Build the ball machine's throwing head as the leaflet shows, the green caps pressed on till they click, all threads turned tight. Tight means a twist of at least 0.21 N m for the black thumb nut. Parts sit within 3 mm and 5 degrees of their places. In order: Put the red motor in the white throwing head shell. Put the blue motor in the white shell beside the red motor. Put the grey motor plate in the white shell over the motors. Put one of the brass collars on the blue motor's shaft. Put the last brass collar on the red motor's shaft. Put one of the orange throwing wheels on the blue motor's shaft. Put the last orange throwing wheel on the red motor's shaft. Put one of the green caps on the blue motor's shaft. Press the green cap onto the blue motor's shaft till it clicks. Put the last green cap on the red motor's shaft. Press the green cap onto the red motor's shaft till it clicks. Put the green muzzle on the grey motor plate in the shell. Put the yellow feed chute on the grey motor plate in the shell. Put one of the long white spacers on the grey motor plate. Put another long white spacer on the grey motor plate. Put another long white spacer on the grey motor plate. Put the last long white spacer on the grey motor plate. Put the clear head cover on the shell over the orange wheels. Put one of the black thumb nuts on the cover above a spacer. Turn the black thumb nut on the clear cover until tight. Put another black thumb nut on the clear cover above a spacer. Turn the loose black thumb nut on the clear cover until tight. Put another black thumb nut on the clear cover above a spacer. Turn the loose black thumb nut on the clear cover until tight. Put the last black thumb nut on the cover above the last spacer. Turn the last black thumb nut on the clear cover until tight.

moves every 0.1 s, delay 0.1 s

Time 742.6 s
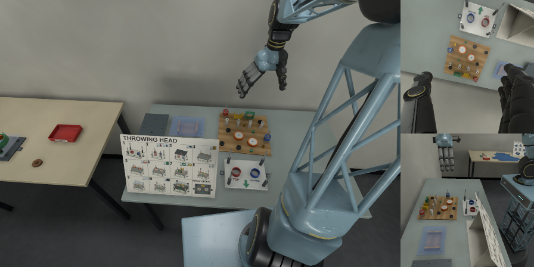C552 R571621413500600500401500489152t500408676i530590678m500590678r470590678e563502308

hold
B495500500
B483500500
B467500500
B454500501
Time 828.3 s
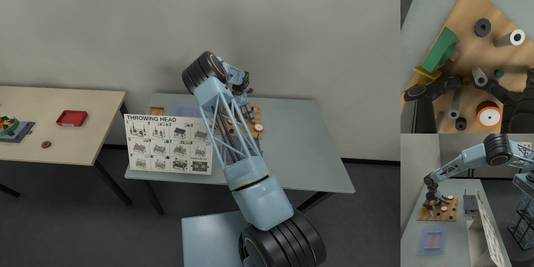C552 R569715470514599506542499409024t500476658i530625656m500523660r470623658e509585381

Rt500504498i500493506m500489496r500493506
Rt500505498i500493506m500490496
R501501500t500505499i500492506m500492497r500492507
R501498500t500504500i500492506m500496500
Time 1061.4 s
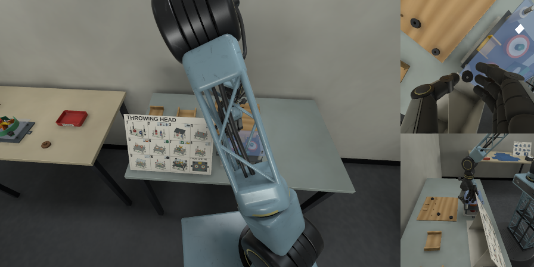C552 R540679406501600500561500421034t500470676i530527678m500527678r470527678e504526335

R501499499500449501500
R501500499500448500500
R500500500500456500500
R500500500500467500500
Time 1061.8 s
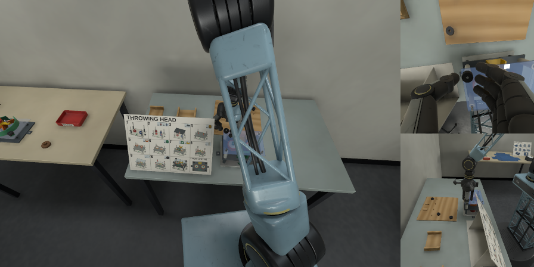C552 R540680406500600500599500489034t500470676i530527678m500527678r470527678e518521336

R500499500500481500500
hold
hold
hold
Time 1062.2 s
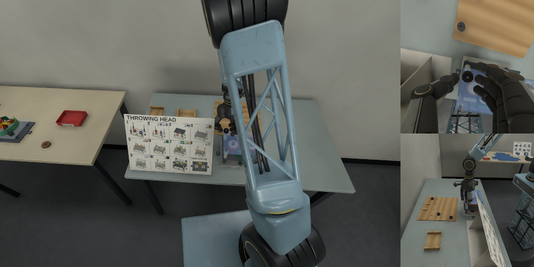C552 R540679406501600500600499506034t500470676i530527678m500527678r470527678e520520336

hold
R500501499t500502500i500498500m500497500r500498500
Rt500504500i500495500m500495500r500495500
R500501500
R500501500500499501500t500504500i500495500m500495500r500495500
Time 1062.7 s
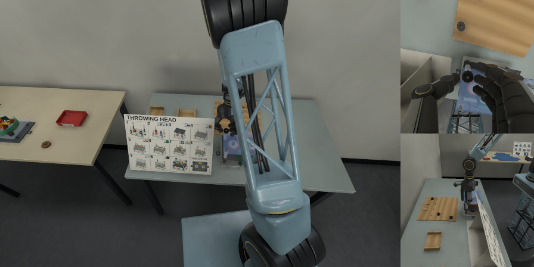C552 R540680406500600500600500506029t500472675i530524678m500525678r470524678e520520336

R500501500t500504500i500496500m500501500r500496500
R500501500500502500500t500504500m500501500
R499500500500510500500t500501500i500499500m500498500r500499500
R500500500500519500500t500504498i500499499m500495499r500499499
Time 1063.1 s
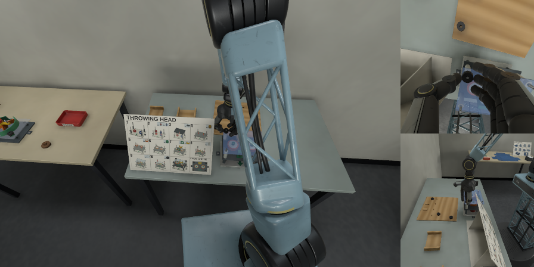C552 R540680406500600500600500501026t500476676i530520678m500525678r470520678e520520336

R501500500500532500500t500505498i500498499r500498499
R500500501500544500500t500507497m500495498
R499500501500549499500t500507497i500498499r500498499e470511498
R500500501499550499500t500507497i500498499m500494498r500497499
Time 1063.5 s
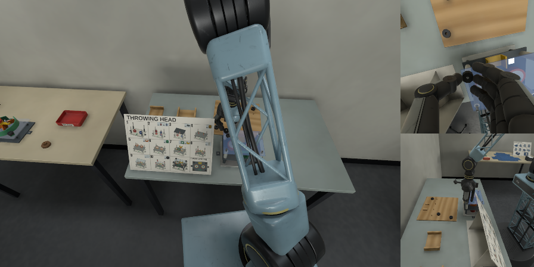C552 R540680406500600500589500454022t500478674i530518677m500523678r470518677e515522336

R500500500500550500500t500508497i500497499m500493498
R501500500500550500500t500507498
R501500500500549500500t500508498m500492498r500498500
R500501500499548499500i500498500m500492498
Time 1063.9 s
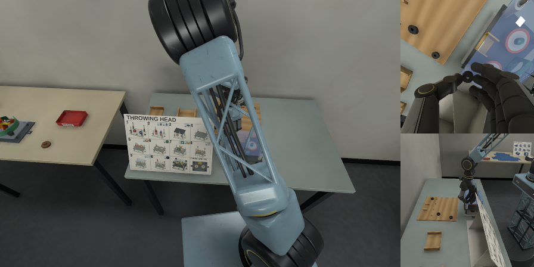C552 R539680406500600500535500406021t500479674i530516676m500523678r470516676e503526335

R501500500499540499500r500498500
R501500499500529500500m500491498
R503501499500516500500t500509498i500499500m500490498
Rr500499500
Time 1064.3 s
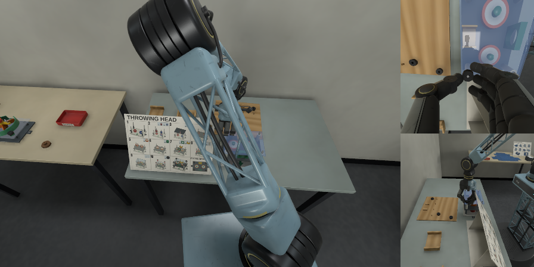C552 R539680407500600500483500401020t500479674i530514676m500522678r470514676e493532335

Rt500509497m500492497
Rt500508497m500492497
Rt500505498m500494498r500501500
Rt500502500m500498500r500501500
Rt500499500m500500501
Ri500501500m500501500
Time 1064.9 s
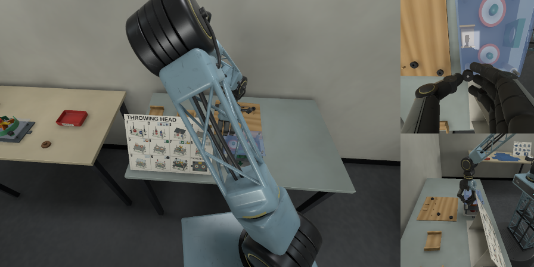C552 R539680407500600500482500402021t500478675i530514676m500523679r470514676e493532335

Rt500499500i500502500m500501500r500501500
Rr500502500
Rt500498499i500504500m500503499r500504500
Rt500495500i500509501m500506499r500509501
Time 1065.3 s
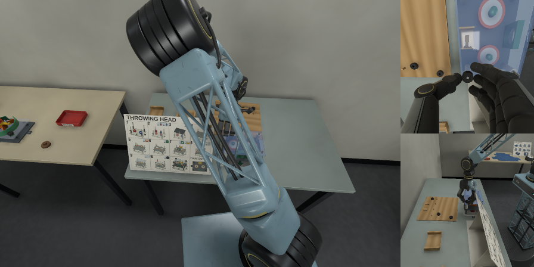C552 R540680406500600500482500402025t500476675i530515676m500524679r470515676e493532335

Rt500493500i500509501m500505499r500509501
Rt500493501i500508502m500501500r500508502
R500500500500498500500t500497501i500505501r500505501
R500499500500490500500t500500501
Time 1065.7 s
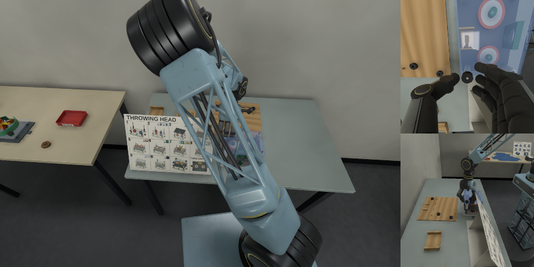C552 R540680406500600500483500402035t500470675i530524677m500529678r470525678e493532335

R500499500500480500500
R500498500500466500500r500501500
R500499500500455500500t500501500
R500499500500450500500
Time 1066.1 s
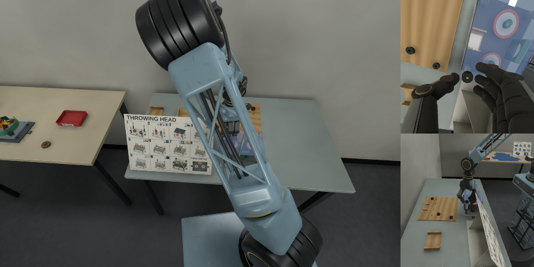C552 R540680406500600500520500402034t500470676i530526678m500527678r470527678e498529335

R500499499500450501500
R499499499500449501500
R500500499500449501500e524490501
R500500499500449500500
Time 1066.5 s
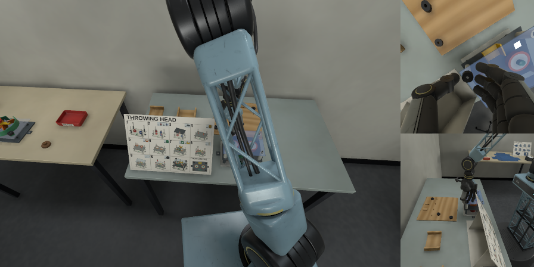C552 R540679406500600500581500441033t500471676i530527678m500527678r470527678e509524336

R501500499501451500500
R501499500500460501500
R501499500500471501500
R500500500500484500500
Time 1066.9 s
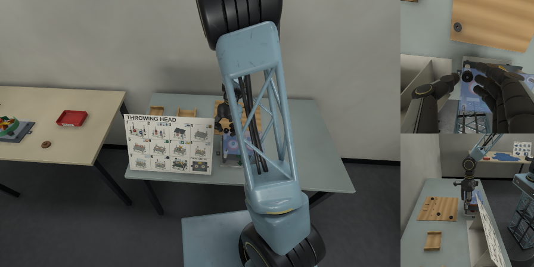C552 R540679406500600500600500506033t500471676i530527678m500527678r470527678e520520336

hold
hold
hold
hold
R500501497t500503500i500499500m500498500r500498500
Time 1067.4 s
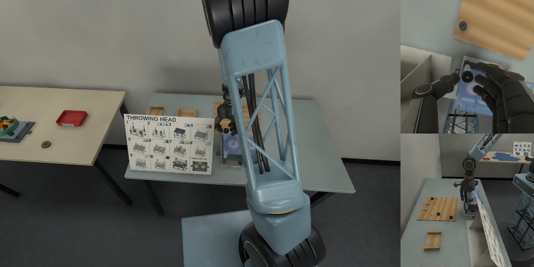C552 R540679406500600500599500511033t500471676i530527678m500527678r470527678e520520336

R500502494t500506500i500495500m500495500r500495500
R500502492t500509500i500492500m500491500r500491500
R500501493i500489500m500489500r500489500
R500501496t500506500i500496500m500495500r500495500
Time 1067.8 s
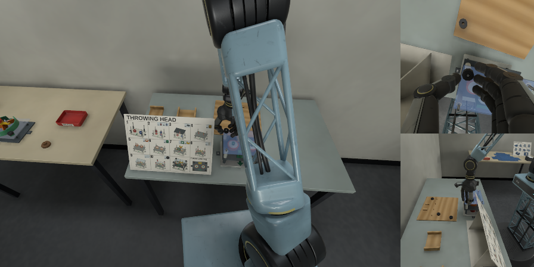C552 R540680404500600500599500511025t500475676i530523678m500523678r470523678e520519335

R500501498500499500500t500506500i500495500m500500499r500495500
R500500500t500506498i500498499m500496498r500498499
R500500500500502500500t500516493i500492497m500489496r500492497
R499500500500509500500t500518491i500490496m500487496r500491496
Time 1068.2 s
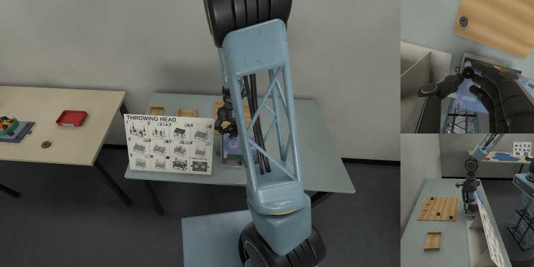C552 R540680403500600500599500512016t500481676i530517678m500520678r470516678e521519335

R498500500500518500500t500516492i500492496r500493497
R497499501500530500500t500516493i500491497m500487496r500496499
R496499502500540500500t500515494
R496499502500545500500
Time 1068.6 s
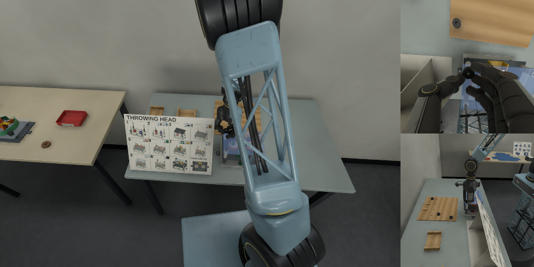C552 R539681403500600500599500486013t500483675i530515677m500519678r470508675e517520335

R496499503500546500500
R497500504500546500500t500514494i500493498
R497500504500546500500t500515493
R498500504500546500500t500516493m500485495
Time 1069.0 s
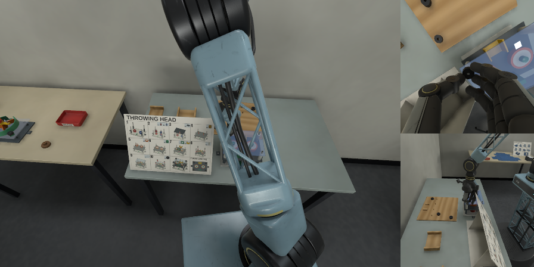C552 R537680404500600500570500428013t500484675i530514677m500520678r470507675e506524334

R499500505500546500500t500516493i500491497r500499500
R501500506500547499500t500513494i500492497m500490496
R502500506500546499500t500511495i500492497m500491497r500501500
R503500505500538500500t500509496i500493497m500492497
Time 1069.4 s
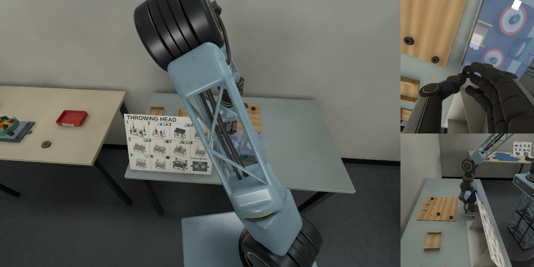C552 R536680406500600500511500401007t500486674i530516678m500516678r470507675e496530334

R504500503500528500500t500508497m500493498r500502501
R504500501500515500500r500502501e490507501
R503500500500506500500i500493498m500493498
Rt500509496
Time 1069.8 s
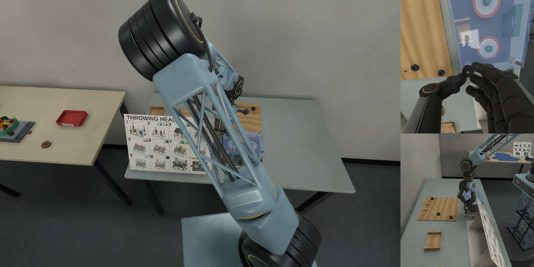C552 R536680408500600500471500404007t500486674i530518678m500516678r470508675e489534335

Rt500508496i500493497m500495498r500501500
Ri500493497m500496498r500501500
Rt500501498i500497498m500500499r500506501
Rt500490501i500505499m500509500r500514502
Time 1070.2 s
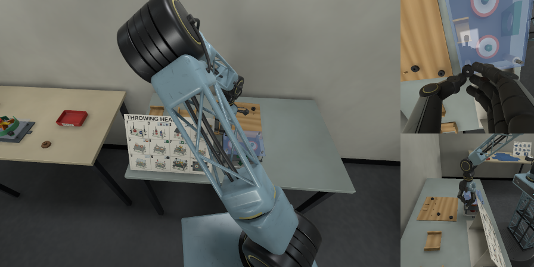C552 R536680408500600500470499405005t500486674i530518678m500515677r470509676e489535335

Rt500483502i500510500m500514501r500519502
Rt500482502i500511500m500514501
Rt500485502m500509501
Rt500493501i500504500
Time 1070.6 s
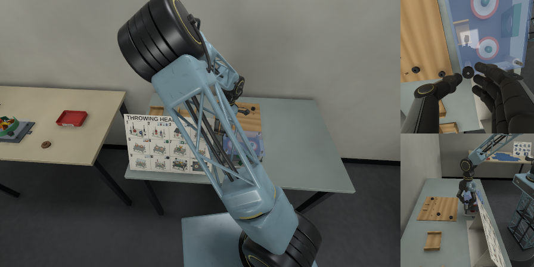C552 R537680408500600500469500405029t500474675i530526678m500526678r470526678e489535335

Rt500498500i500501500m500501500
hold
Rt500501500
hold
hold
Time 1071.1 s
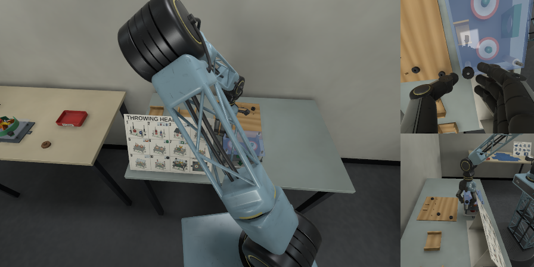C552 R537680407500600500470500405038t500468676i530530678m500530678r470529678e489535335

hold
R500499500
R500497500
R500491500
R501484500
R500474500
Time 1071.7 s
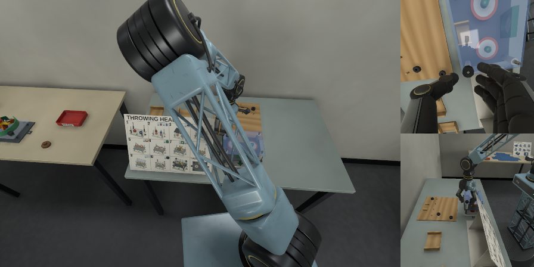C552 R537677408500600500470500405038t500468676i530530678m500530678r470529678e489533333

R500465500
R500455500e501483474
R500447500500499500500e493488472
R499445505500491500500e497488474
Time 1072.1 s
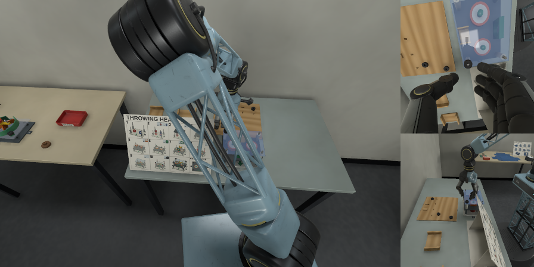C552 R537662407499600500470500405038t500468676i530530678m500530678r470529678e490527326

R497451511500481499500e509485482
R497474518499467499500e518488499
R496501524499456500500e519497517
R494528527500453500500
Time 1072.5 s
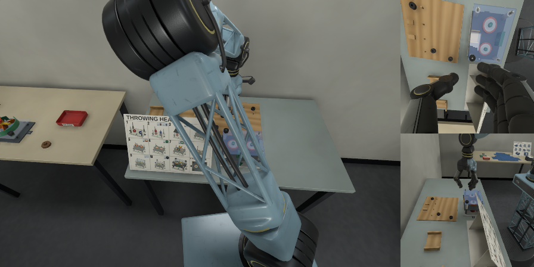C551 R536647414500600500514500401038t500468676i530530678m500530678r470529678e495522322

R494544525500455501500
R495551522500458501500
R496554521501460501500
R495555521502461501500
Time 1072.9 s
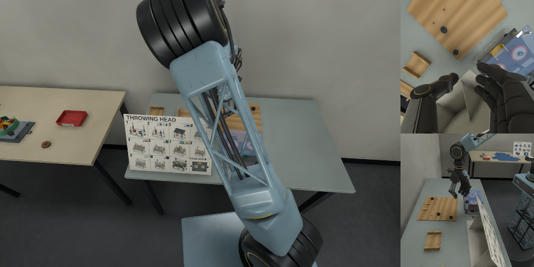C552 R534664423500600499564499423038t500468676i530530678m500530678r470529678e499527333

R496555520501462501500
R496554520501462501500
R496554519501463501500
R496546515501470500500
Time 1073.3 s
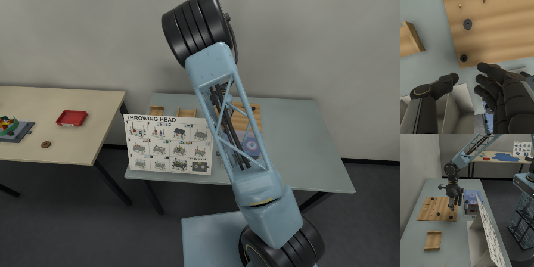C552 R532687432500600499595500470038t500468676i530530678m500530678r470529678e504538349

R497538511501478500500e514519524
R498528507501487501500e512513517
R500520504501493501500
R500512501
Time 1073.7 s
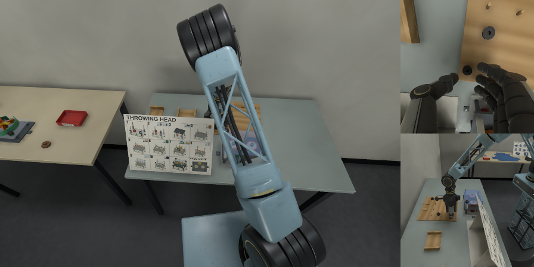C552 R531702436500600499600500498038t500468676i530530678m500530678r470529678e509547360

R500507500
hold
hold
hold
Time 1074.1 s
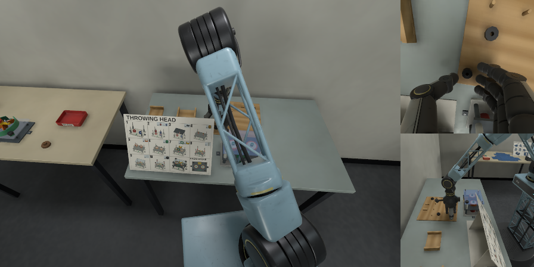C552 R531704436500600500600500499038t500468676i530530678m500530678r470529678e510549362

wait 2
R499502500
R498505500
R499513500
R500518500
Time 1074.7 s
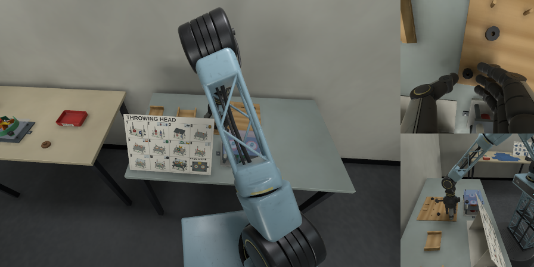C552 R531705436500600500600500499038t500468676i530530678m500530678r470529678e509549363

R501514500
R500505500
R499502500
Ri500500501
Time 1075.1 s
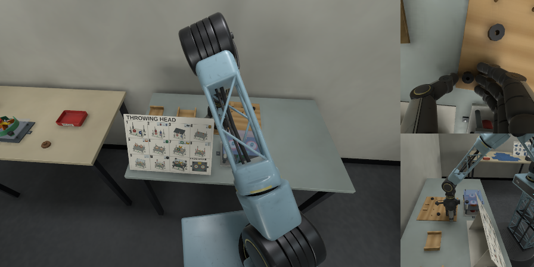C552 R531710437500600500600500499038t500468676i530529677m500529678r470529678e509552365

Rt500502500m500499501r500499501
R500501500t500505500i500496500m500496500r500495500
R500500500t500509500i500492500m500492500r500492500
R499500500500499501500t500511500i500489500m500489500r500489500
Rt500502500i500499500m500499500r500499500
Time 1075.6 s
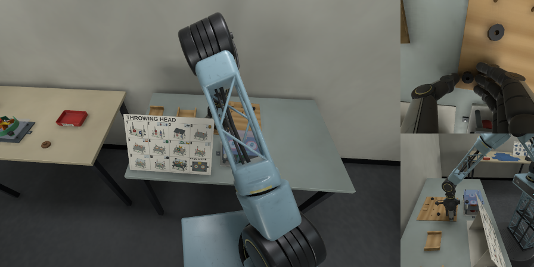C552 R531710436501600500600499499031t500472676i530527678m500527678r470526678e509552365

Rt500504498i500499499m500498499r500499499
Rt500506497i500500499m500496498r500499499
hold
Ri500498500m500494499r500497500
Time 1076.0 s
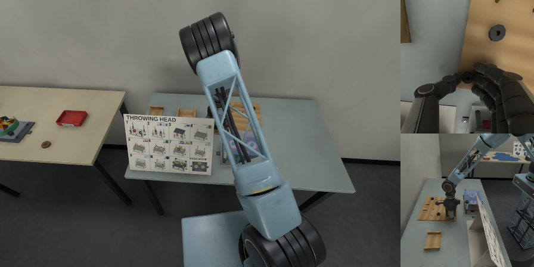C552 R531710436500600500600500500024t500477675i530522677m500524678r470521677e510552365

Ri500498500
R501498500t500502500i500499500m500495499r500499500
R501492500t500501500i500501500m500496499r500502500
R500484499r500502500
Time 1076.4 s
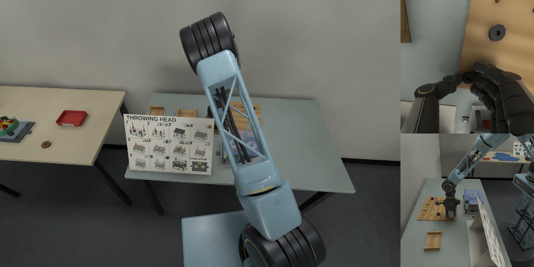C552 R531710436500600500600500500024t500477675i530521677m500525678r470519677e510552365

R500472496500498500500m500495499r500501500
R501462493500494499500
R502450490500490499500
R502443486500488500500t500503499i500499500r500499500
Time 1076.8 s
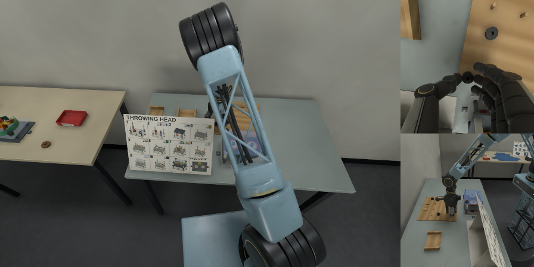C552 R531699435500600500600500503024t500476675i530522677m500524678r470520677e510544359

R503439484500487500500t500504499
R502439484499487500500t500505499i500498500m500494498r500498500
R502439484499486499500
R503440482499484499500t500506499m500493498
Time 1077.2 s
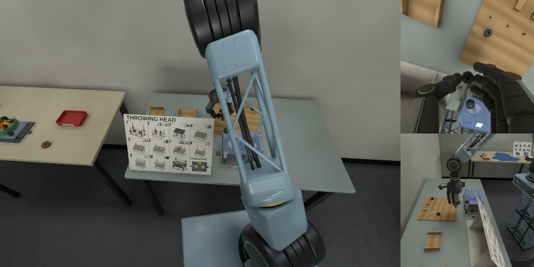C552 R531674429500600501598500522024t500477675i530521677m500524678r470520677e515527344

R504445475499478499500i500499500
R505452466499471499500t500506498i500498500m500492498r500499500
R506467455500462499500t500506498r500498500
R507480447500455499500m500491498
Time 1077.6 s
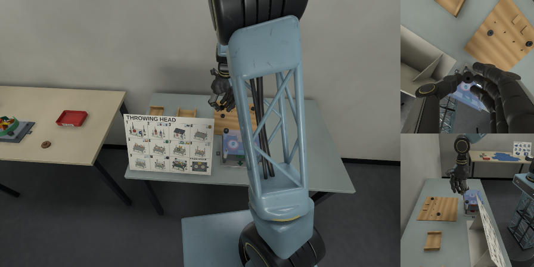C552 R533651418501600501586498551023t500478676i530520677m500524678r470518677e523512325

R507491443500452499500
R508497443500452499500
R508504443500453499500
R508511446500454499500
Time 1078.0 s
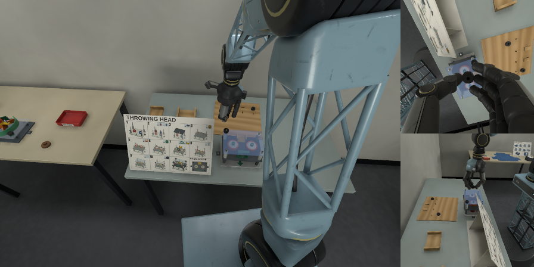C552 R536646395501600504535496594023t500478676i530518677m500524679r470517677e537502304

R506524456500463500500
R503542474500478500500
R501553490499491500500
R500550498499497500500e481514543
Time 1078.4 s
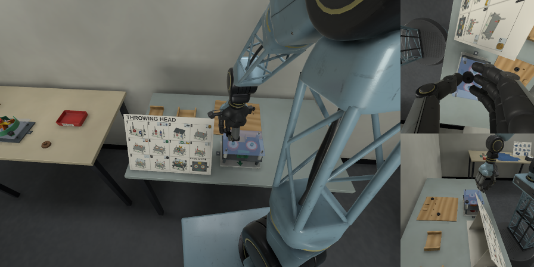C551 R538656378500600506484494598023t500478676i530518677m500524679r470517677e541499299

R500538499e486513535
R500526499
R501517500
R501510501t500505499
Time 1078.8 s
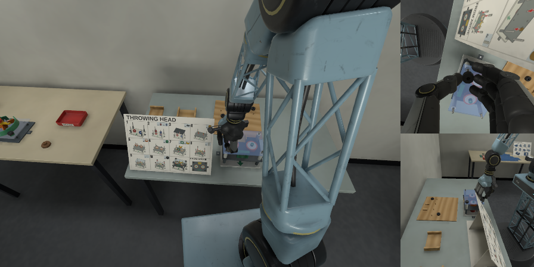C552 R538673376500600504481496598023t500478676i530518677m500524679r470517677e536505314

R500505500t500502499i500501500m500492497r500501500
Rt500502500m500493498r500502500
hold
hold
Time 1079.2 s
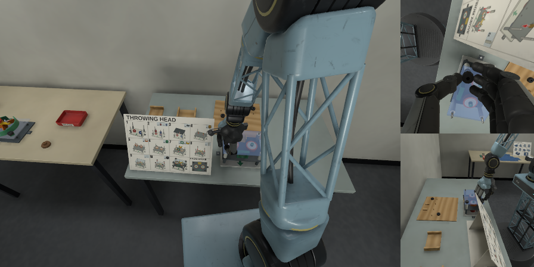C552 R538676376500600505481495598024t500477676i530519677m500524679r470518677e536506317

hold
hold
hold
R501500500
R501501501
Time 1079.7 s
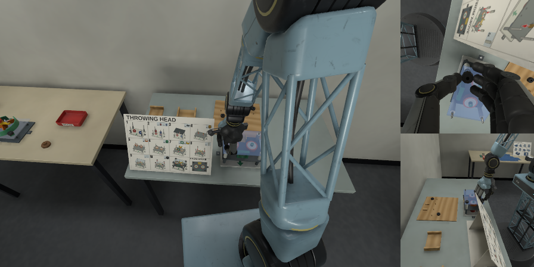C552 R538676376500600505481495598024t500476676i530519677m500523678r470518677e536506317

R501503501
R500504500
R500504500
R500503500
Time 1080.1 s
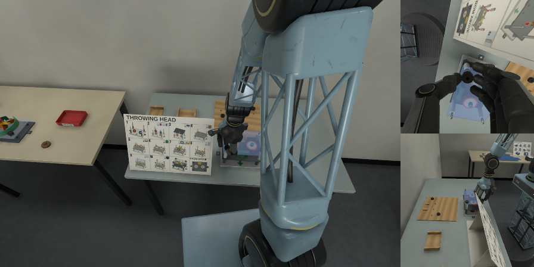C552 R538677377500600505481495598024t500476676i530519677m500524678r470518677e536507318

R500503500
hold
hold
hold
